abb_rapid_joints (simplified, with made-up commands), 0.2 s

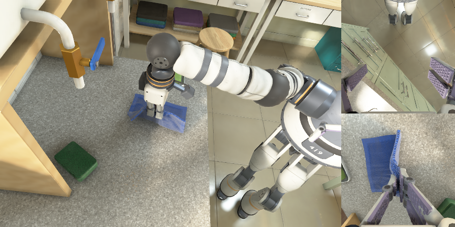R joints 139 -1 -85 54 58 -104 8, 448 -447 92, -8 -4 -100, 89 44 -9, 4. L joints 158 7 95 83 -43 -103 84, 280 -24 178, 0 0 -100, 0 100 0, 120. Torso joints 390. Camera 754 -221 613, -51 -30 -81, -65 74 14
T_ROB_R: MoveAbsJ [139.4,-1.1,-84.5,53.7,58.4,-103.8,8.1], v10, fine, tool0;
T_ROB_R: g_MoveTo 3.9;
T_ROB_L: MoveAbsJ [157.8,7.2,94.8,83.3,-43.3,-103.4,84.1], v10, fine, tool0;
T_ROB_L: g_MoveTo 120.0;
Set_torso [390.0];

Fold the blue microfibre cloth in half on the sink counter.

T_ROB_R: MoveAbsJ [139.5,-1.0,-84.6,53.4,58.2,-104.1,8.2], v10, fine, tool0;
T_ROB_R: g_MoveTo 0.0;
